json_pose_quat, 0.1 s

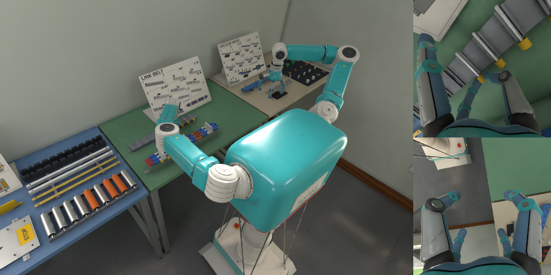R 374 -362 249, -1 -2 -100, 58 -81 1, 96, tips 0 -55 123, 55 0 123, 0 54 123, -55 0 123. L 633 123 29, 21 1 -98, 5 -100 0, 7, tips 0 11 123, 92 0 112, 0 -10 123, -91 0 113. Base. Camera -261 594 951, 55 -45 -70, -62 -79 2
{"right": {"position": [0.374, -0.362, 0.249], "rotation": [0.007, 0.952, 0.307, -0.006], "gripper": 0.096, "thumb": [0.000, -0.055, 0.123], "index": [0.055, 0.000, 0.123], "middle": [0.000, 0.054, 0.123], "ring": [-0.055, 0.000, 0.123]}, "left": {"position": [0.633, 0.123, 0.029], "rotation": [0.003, -0.994, -0.026, -0.104], "gripper": 0.007, "thumb": [0.000, 0.011, 0.123], "index": [0.092, 0.000, 0.112], "middle": [0.000, -0.010, 0.123], "ring": [-0.091, 0.000, 0.113]}, "base": [0.000, 0.000, 0.000]}

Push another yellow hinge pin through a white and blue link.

{"left": {"position": [0.633, 0.123, 0.030], "gripper": 0.000, "thumb": [0.000, -0.001, 0.116], "index": [0.087, 0.000, 0.116], "middle": [0.000, 0.008, 0.111], "ring": [-0.086, 0.000, 0.117]}}
